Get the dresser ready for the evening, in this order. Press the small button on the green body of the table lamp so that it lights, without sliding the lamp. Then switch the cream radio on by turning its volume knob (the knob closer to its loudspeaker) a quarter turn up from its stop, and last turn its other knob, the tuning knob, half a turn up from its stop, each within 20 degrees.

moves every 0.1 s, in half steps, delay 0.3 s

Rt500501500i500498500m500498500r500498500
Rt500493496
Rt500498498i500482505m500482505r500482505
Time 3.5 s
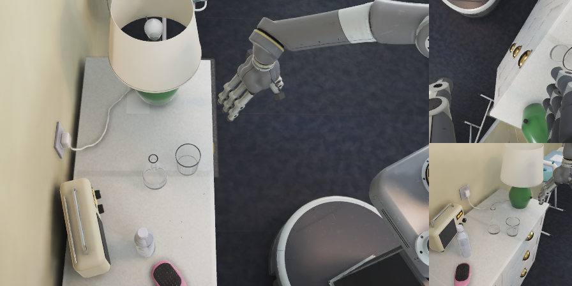C565 R556794426500600500412500452152t500408676i530590678m500590678r470590678e629667393

Rt500499499i500482505m500482505r500482505
Rt500503501i500482505m500482505r500482505
Rt500504501i500482503m500482503r500482503
Rt500504501i500482502m500482502r500482502
Rt500504501i500482502m500482502r500482502
Rt500506502i500482501m500482501r500482501
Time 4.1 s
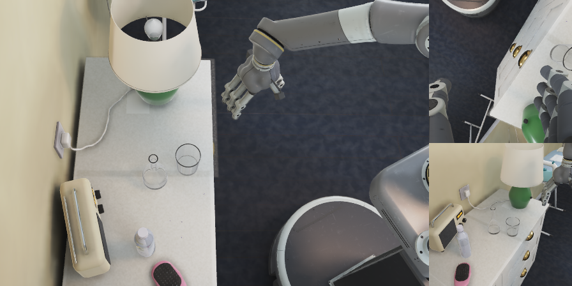C565 R556794426500600500412500452141t500406675i530571683m500571683r470571683e629667393

Rt500507502i500482500m500482500r500482500
Rt500507501i500482499m500482499r500482499
Rt500507501i500482498m500482498r500482498
Rt500508500i500483497m500483497r500483497
Rt500510501i500483497m500483497r500483497
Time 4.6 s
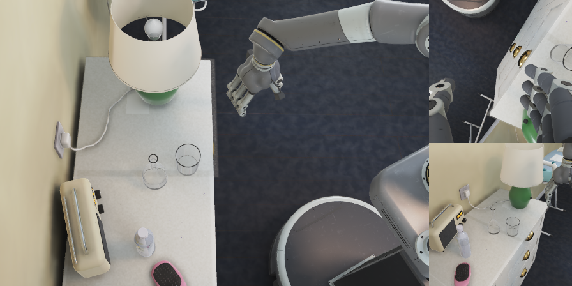C565 R556794426500600500412500452110t500413677i530546686m500546686r470546686e629667393

R497502503501498503500t500511501i500483496m500483496r500483496
R491504508503498505500t500512500i500483495m500485495r500483495
R485504512504494512500t500511499i500484494m500489495r500484494
R480506516507490517500t500511499i500484494m500493497r500484494
R478508520509488524500t500511498i500485493r500485493
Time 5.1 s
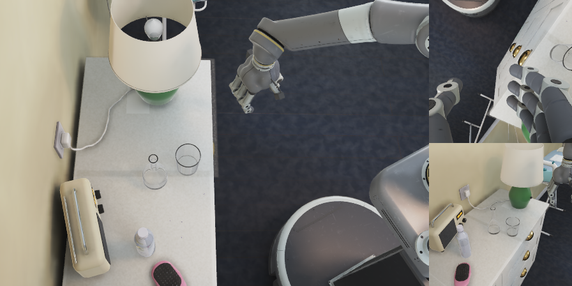C565 R556794426499600500413500451072t500425678i530520682m500520682r470520682e629667393

R478508520511486529500i500486493r500486493
R481506519513484532500i500490494r500490494
R484506516513482532500i500493495r500493495
R486508516513484532500t500501500i500496496r500496496
R488510517513484532500i500497496r500497496
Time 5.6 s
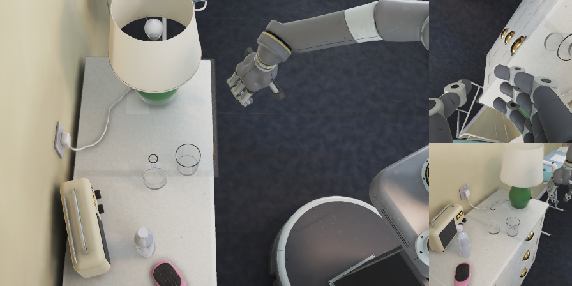C565 R550796431481598507419488443045t500441676i530497672m500509677r470497672e633666395

R490510516513482532500i500497496r500497496
R490510516512482534500i500497496r500497496
R490512516512484534500i500498496r500498496
R490512516510484533500i500498496r500498496
R489514513511482531500i500498496r500498496
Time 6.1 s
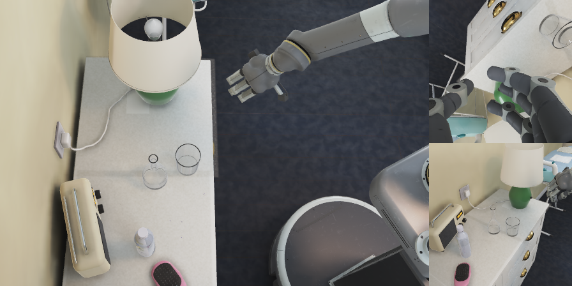C565 R545798435453587513435475429042t500443676i530489665m500508677r470489665e641666402

R490514516513482532500i500498496r500498496
R488516517512484534500i500498495r500498495
R487518519512484534500i500498495r500498495
R485520520512482534500i500498495r500498495
R482522521511484531500i500498495r500498495
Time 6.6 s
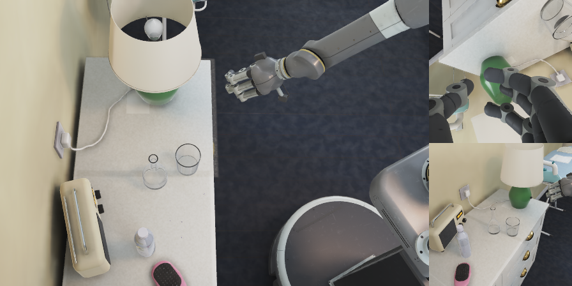C565 R542801440428568512456468416042t500443676i530485659m500508677r470485659e653677422

R482522521509486528500i500498495r500498495
R480520521509488524500i500498495r500498495
R484518518507492517500i500498495r500498495
R487514513504494512500i500498495r500498495
R492508506i500499495r500499495
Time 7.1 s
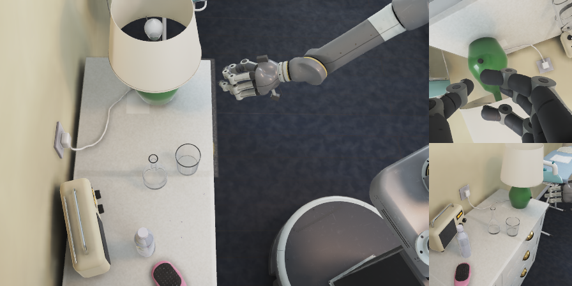C565 R536806446409542505480468407042t500443676i530482650m500508677r470482650e666706444

hold
hold
R500500500
hold
R496506501
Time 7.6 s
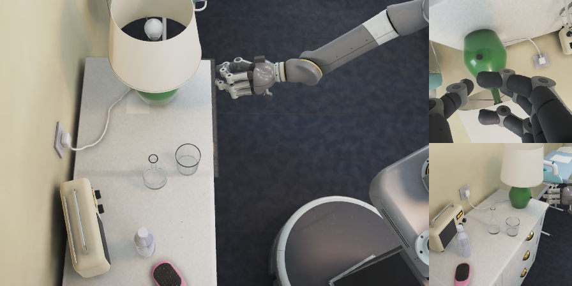C565 R533808448406535503486470406042t500443676i530480644m500508677r470480644e667713446

R492512499e496518505
R482524498
R473536499
R462540500500502500500
R458542501
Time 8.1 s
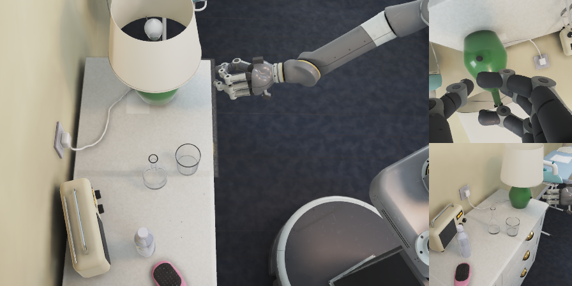C565 R531811448406535503486470406042t500443676i530480643m500508677r470480643e665717447

R456538500
R456530500500502500500
R458522501
R462516500
R466510501
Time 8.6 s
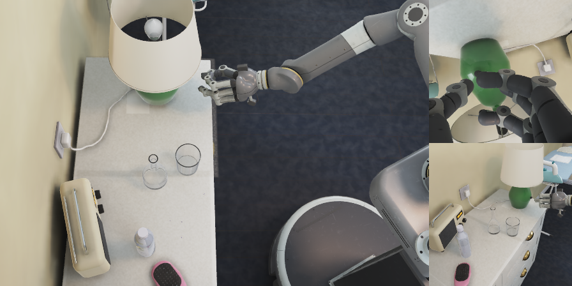C565 R520822448406535504485470406042t500443676i530480643m500508677r470480643e654727447

R470506501
R474502502
R480500502
R487500500
R489500501
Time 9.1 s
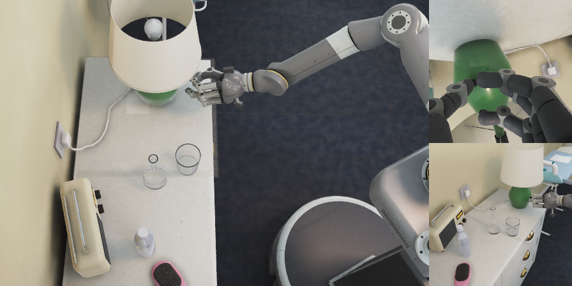C565 R511825448406535504485470406042t500443676i530480643m500508677r470480643e647731446

R492500499
R492498499
R494498500
hold
R503500499
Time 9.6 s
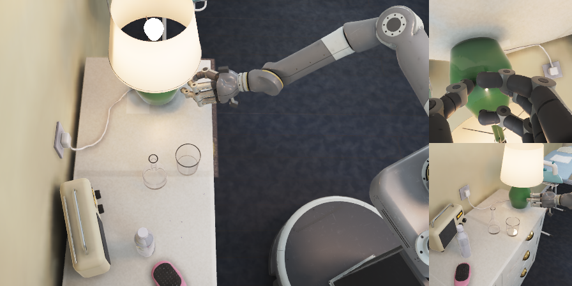C565 R508825449406535504484470406042t500443676i530480643m500508677r470480643e644733445

R511500499
R522500499t500501500
R530500499
R530500499
R523498499t500499500
